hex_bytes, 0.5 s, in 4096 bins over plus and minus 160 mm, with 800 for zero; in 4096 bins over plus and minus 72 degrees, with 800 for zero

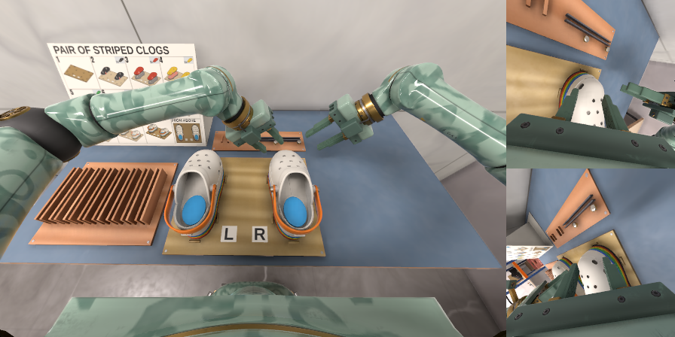R 177 343 340, -62 78 9, 73 61 -31, 44. L 48 340 320, 60 79 11, 79 -61 4, 44. Base. Head 0 55. Camera 458, 0 82 57, 100 0 0

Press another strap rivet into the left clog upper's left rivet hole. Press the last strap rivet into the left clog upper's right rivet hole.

A3C76F8D985370EC4C993A468399477B573C3AD996800800800800800
